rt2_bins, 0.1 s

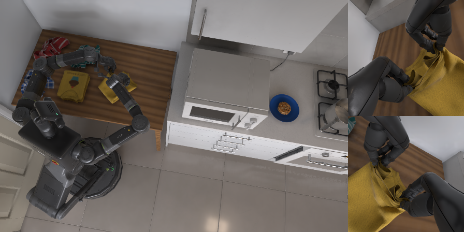R 564 -71 906, -11 7 -99, 99 11 -10, 0, tips 15 42 124, 22 54 126, 5 55 125, -13 47 122, -28 49 109. L 605 39 906, -12 2 -99, -72 69 10, 0, tips 16 -42 123, 22 -54 127, 5 -52 125, -12 -47 121, -27 -49 110. Base. Camera 31 -696 2441, 32 13 -94, 49 -87 5

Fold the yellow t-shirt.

0 133 126 121 129 130 128 255 128 128 128 128 128 128 128 128 128 128 128 128 128 128 128 133 126 121 129 131 128 255 128 128 128 128 128 128 128 128 128 128 128 128 128 128 128 128 128 128
